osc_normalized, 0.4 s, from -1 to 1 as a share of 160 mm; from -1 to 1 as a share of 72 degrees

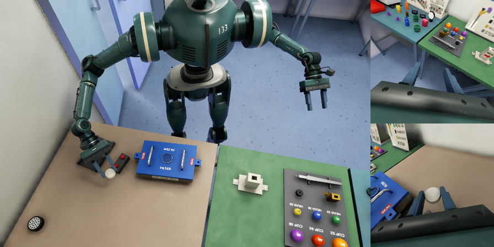R 425 -448 948, 76 38 -53, 45 -89 0, 39. L 307 470 1004, 82 -1 -57, 0 -100 1, 57. Base. Camera 835 -178 1840, -55 7 -83, 16 99 -3

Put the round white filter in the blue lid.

[-0.077, 0.567, 0.097, -0.002, 0.000, 0.222, 0.32, 0.000, 0.000, 0.000, 0.000, 0.000, 0.000, -0.03, 0.000, 0.000, 0.000]
